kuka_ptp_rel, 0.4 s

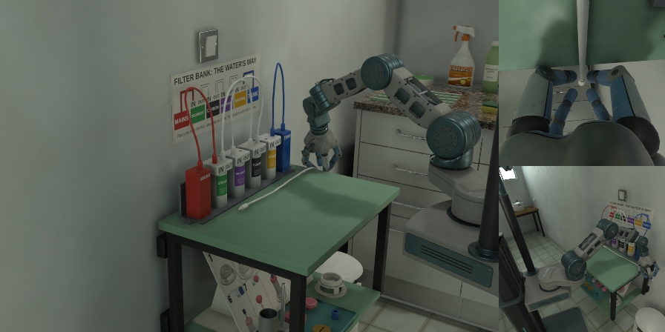R joints 28 -38 50 78 29 41 19, 715 -125 -10, 17 -34 -93, 83 -45 32, 31, tips 0 -25 157, 25 0 158, 0 25 158, -25 0 158. Torso joints 525. Camera -655 1367 719, 72 -61 -34, -64 -76 1

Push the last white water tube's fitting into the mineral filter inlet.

PTP_REL {A1 -3.24, A2 4.70, A3 4.12, A4 -7.01, A5 2.56, A6 5.89, A7 -6.23}
GRIP(31.6)
SET_thumb({thumb_x 0.0, thumb_y 0.3, thumb_z 1.0})
